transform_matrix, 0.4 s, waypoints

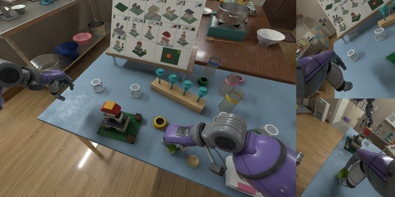R 328 -88 791, 0 -1 -100, 40 91 0, 15, tips 15 25 124, 15 66 125, 7 44 72, -10 41 64. L 531 340 859, 0 0 -100, -97 26 0, 27, tips 14 -18 124, 15 -76 125, 7 -43 74, -10 -41 66. Base. Head 0 52. Camera 170 0 1279, 62 0 -79, 0 -100 0
right matrix: -0.915 0.404 0.004 0.328 0.404 0.915 -0.007 -0.088 -0.006 -0.004 -1.000 0.791; gripper: 0.015; thumb: 0.015 0.025 0.124; index: 0.015 0.066 0.125; middle: 0.007 0.044 0.072; ring: -0.010 0.041 0.064
left matrix: -0.261 -0.965 0.003 0.531 -0.965 0.261 -0.004 0.340 0.003 -0.003 -1.000 0.859; gripper: 0.027; thumb: 0.014 -0.018 0.124; index: 0.015 -0.076 0.125; middle: 0.007 -0.043 0.074; ring: -0.010 -0.041 0.066
base: 0.000 0.000 0.000
head: -0.001 0.906

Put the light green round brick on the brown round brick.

right matrix: -0.915 0.404 0.004 0.329 0.404 0.915 -0.006 -0.088 -0.006 -0.004 -1.000 0.812; gripper: 0.000; thumb: 0.017 0.044 0.119; index: 0.018 0.049 0.120; middle: 0.007 0.043 0.068; ring: -0.010 0.041 0.060
left matrix: -0.261 -0.965 0.003 0.531 -0.965 0.261 -0.004 0.339 0.003 -0.004 -1.000 0.859; thumb: 0.014 -0.017 0.124; ring: -0.010 -0.041 0.065
